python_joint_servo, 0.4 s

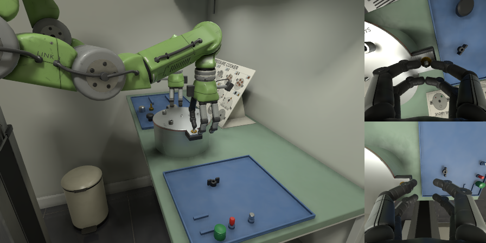R joints -14 -23 80 48 132 132 -117, 468 -100 167, 0 0 -100, -13 -99 0, 32, tips 18 -24 146, 18 24 146, -18 23 147, -18 -24 146. L joints 3 5 30 74 126 140 8, 521 223 121, 0 0 -100, 43 90 0, 16, tips 19 17 131, 18 -16 131, -18 -8 130, -18 7 130. Torso joints 829. Base. Camera 141 -639 465, 39 83 -41, 90 -43 -1
right.servo_j([-0.245, -0.406, 1.390, 0.840, 2.304, 2.303, -2.041])
right.gripper.move(0.032)
right.move_thumb(0.018, -0.024, 0.146)
right.move_index(0.018, 0.024, 0.146)
right.move_middle(-0.018, 0.023, 0.147)
right.move_ring(-0.018, -0.024, 0.146)
left.servo_j([0.056, 0.086, 0.517, 1.297, 2.204, 2.437, 0.136])
left.gripper.move(0.016)
left.move_thumb(0.019, 0.017, 0.131)
left.move_index(0.018, -0.016, 0.131)
left.move_middle(-0.018, -0.008, 0.130)
left.move_ring(-0.018, 0.007, 0.130)
torso.move(0.829)
base.move(0.000, 0.000, 0.000)

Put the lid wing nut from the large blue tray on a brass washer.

right.move_middle(-0.018, 0.024, 0.146)
left.servo_j([0.058, 0.076, 0.547, 1.296, 2.175, 2.476, 0.105])
left.gripper.move(0.026)
left.move_thumb(0.019, 0.021, 0.131)
left.move_index(0.018, -0.021, 0.131)
left.move_middle(-0.018, -0.021, 0.131)
left.move_ring(-0.018, 0.020, 0.131)
